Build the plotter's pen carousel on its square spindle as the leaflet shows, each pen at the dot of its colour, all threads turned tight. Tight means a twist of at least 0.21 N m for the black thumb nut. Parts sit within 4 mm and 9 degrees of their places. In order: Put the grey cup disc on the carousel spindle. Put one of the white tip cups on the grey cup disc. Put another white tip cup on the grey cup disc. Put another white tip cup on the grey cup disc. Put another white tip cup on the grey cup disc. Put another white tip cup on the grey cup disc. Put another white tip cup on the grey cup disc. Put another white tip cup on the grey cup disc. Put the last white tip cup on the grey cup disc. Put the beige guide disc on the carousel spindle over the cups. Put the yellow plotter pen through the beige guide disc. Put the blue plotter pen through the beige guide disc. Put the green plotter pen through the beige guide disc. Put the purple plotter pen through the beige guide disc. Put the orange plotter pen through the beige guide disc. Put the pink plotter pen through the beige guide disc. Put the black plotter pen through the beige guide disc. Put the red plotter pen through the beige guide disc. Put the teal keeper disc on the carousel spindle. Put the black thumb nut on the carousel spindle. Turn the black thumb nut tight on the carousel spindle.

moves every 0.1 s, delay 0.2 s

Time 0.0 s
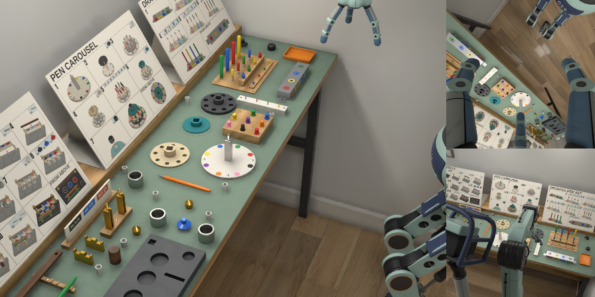C538 R585710655500600500490500401142t500418647i571541647m429541647e665627625

hold
B501501500
B505504499
B510509497
B516513496
B521517495
B525521494
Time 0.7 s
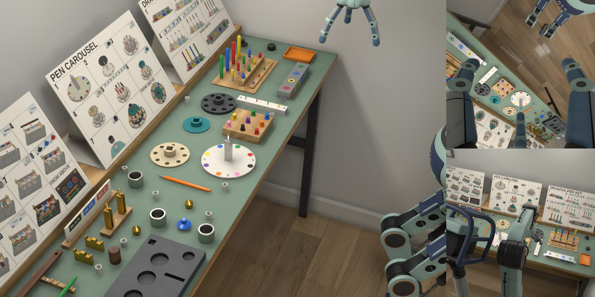C538 R583710654500600499489499401142t500418647i571541647m429541647e662627624

B529525493
B533528492
B536530491
B539533490
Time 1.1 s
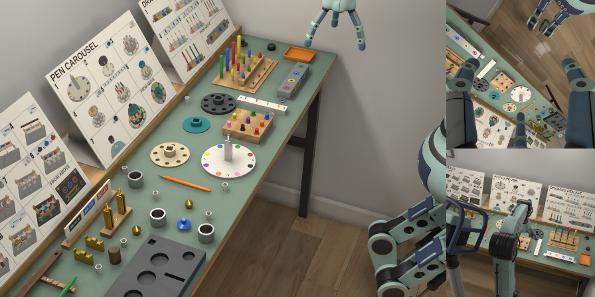C538 R572710648500600500488500401142t500418647i571541647m429541647e651627616

B542535489
B543535489
B543536489
B544537489
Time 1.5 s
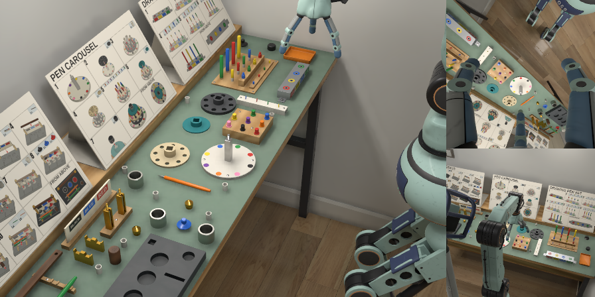C538 R552710637500600500484500401142t500418647i571541647m429541647e627627601

B545538489
B545537489
B543536490
B540534490
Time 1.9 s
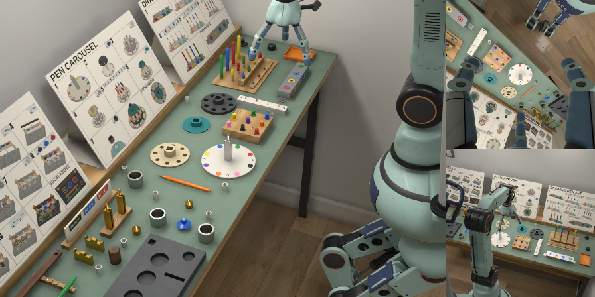C538 R534710628500600500481500402142t500418647i571541647m429541647e611627591

B537531491
B535529491
B532527492
B528524493
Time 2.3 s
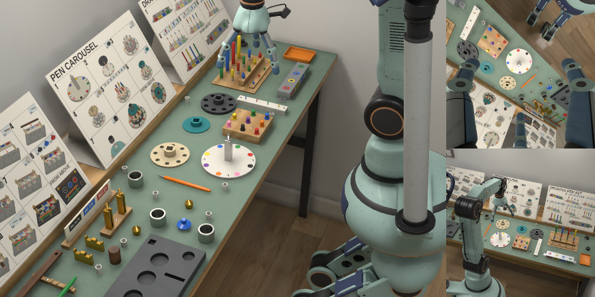C538 R513710618500600500478500402142t500418647i571541647m429541647e586627578

B524520494
B519515495
B513511497
B508507498
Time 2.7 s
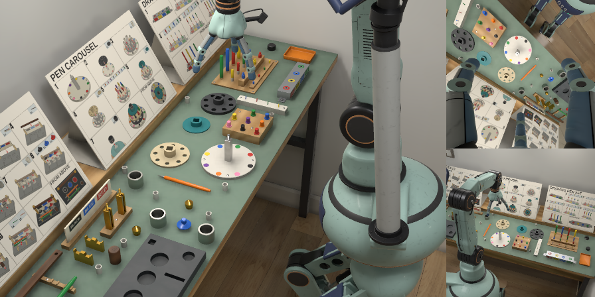C538 R500710613500600500476500403142t500418647i571541647m429541647e576627573

B504503499
hold
hold
hold
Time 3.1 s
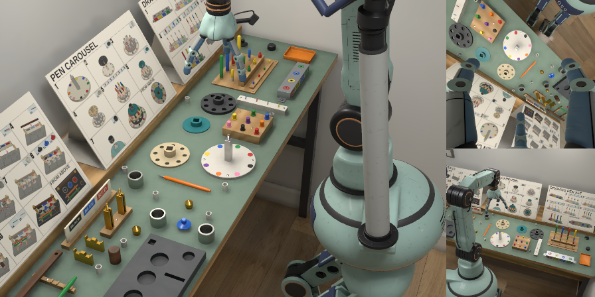C538 R496710611500600500476500403142t500418647i571541647m429541647e571627570

hold
hold
hold
R500503507500501500500t500504500i496498500m504498500
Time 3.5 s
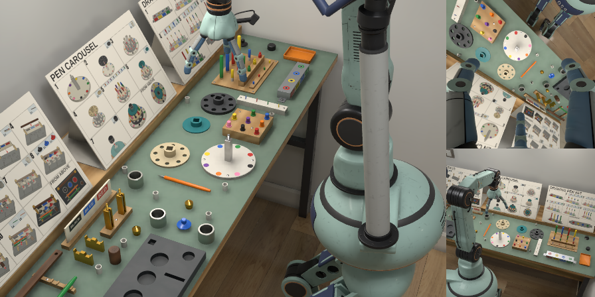C538 R496710612500600500476500403142t500418647i571541647m429541647e571627571

R500507514t500512500i490494500m510494500
R500512522500502500500i490494500m510494500
R500515527500503500500t500510499i491495499m509495499
R500516532500504500500t500506500i491495500m509495500
